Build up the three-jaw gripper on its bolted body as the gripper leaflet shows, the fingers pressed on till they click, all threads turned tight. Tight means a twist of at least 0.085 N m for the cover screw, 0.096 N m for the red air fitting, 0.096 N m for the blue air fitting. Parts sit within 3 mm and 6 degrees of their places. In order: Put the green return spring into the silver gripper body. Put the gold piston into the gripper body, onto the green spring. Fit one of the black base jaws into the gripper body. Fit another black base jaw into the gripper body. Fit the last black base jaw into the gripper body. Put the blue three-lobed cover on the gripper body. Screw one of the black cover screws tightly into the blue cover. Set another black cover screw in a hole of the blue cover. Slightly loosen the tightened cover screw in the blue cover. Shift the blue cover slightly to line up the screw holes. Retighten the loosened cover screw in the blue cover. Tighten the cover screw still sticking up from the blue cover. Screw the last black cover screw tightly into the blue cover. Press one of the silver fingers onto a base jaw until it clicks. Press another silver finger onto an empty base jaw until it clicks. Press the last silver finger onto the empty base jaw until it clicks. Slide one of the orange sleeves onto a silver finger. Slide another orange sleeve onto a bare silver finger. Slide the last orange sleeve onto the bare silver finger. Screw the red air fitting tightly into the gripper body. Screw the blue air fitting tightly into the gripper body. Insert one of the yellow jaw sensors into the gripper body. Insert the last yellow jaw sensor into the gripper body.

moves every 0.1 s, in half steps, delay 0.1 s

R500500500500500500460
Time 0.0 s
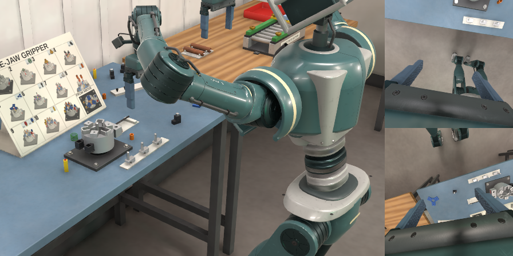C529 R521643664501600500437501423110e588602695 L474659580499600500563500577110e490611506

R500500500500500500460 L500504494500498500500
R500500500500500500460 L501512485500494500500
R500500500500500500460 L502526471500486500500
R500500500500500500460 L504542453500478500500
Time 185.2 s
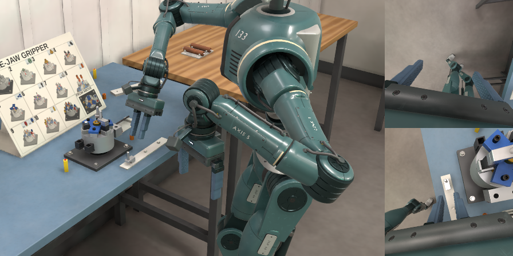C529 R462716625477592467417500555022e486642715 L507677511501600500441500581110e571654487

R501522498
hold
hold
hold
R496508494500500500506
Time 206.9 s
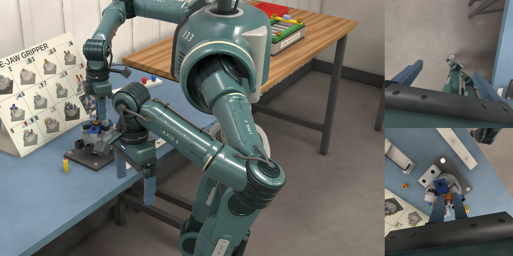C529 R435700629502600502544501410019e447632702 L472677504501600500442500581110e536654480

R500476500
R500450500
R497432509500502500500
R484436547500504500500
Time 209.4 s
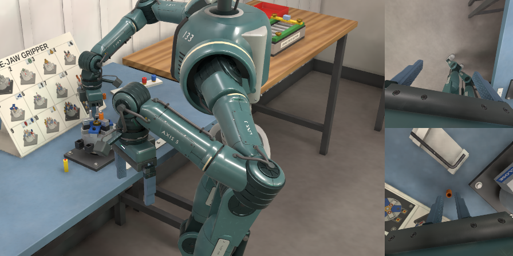C529 R422729670501600500535500406026e465644724 L472677504501600500442500581110e536654480

R500514500
hold
hold
R500500500500500500484
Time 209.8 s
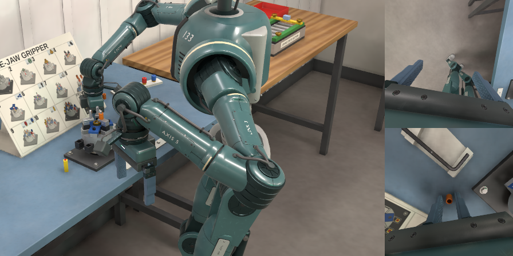C529 R422733670500600500535500406026e465646723 L472677504501600500442500581110e536654480

hold
hold
hold
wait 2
R500490500
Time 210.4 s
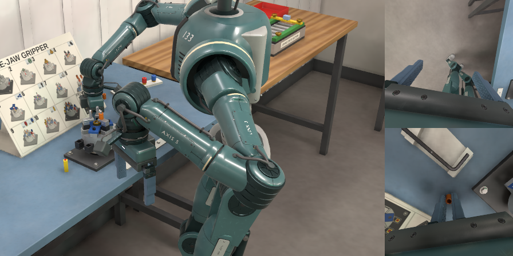C529 R422733670500600500535500406013e465646723 L472677504501600500442500581110e536654480

R500474500
R501450498e502472507
R503428492
R509410469500498500500
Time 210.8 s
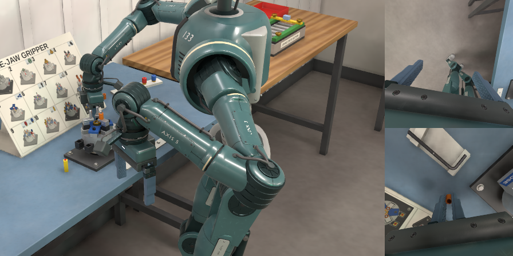C529 R422727670500600500535500406013e466643725 L472677504501600500442500581110e536654480

R518402447501496498500
R524400432501494498500
R527402423501492498500
R528406419501492498500
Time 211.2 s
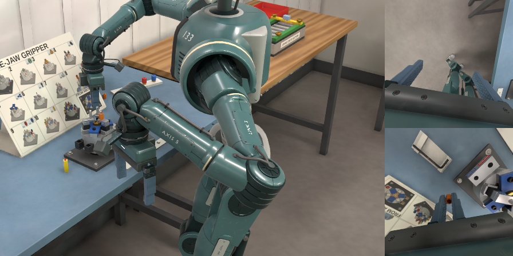C529 R425706660500600500537500407013e463635723 L472677504501600500442500581110e536654480

R528416419500494500500e461458455
R526442426500494500500
R523468434501494498500
R515496457
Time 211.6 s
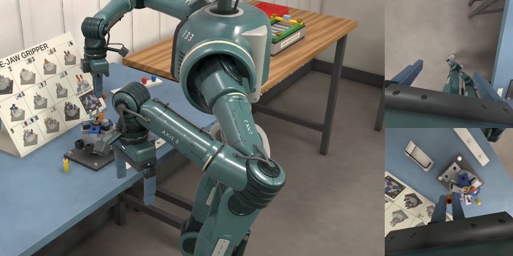C529 R431689643500600501542501409013e455627714 L472677504501600500442500581110e536653480

R507512481
R501514496
hold
hold
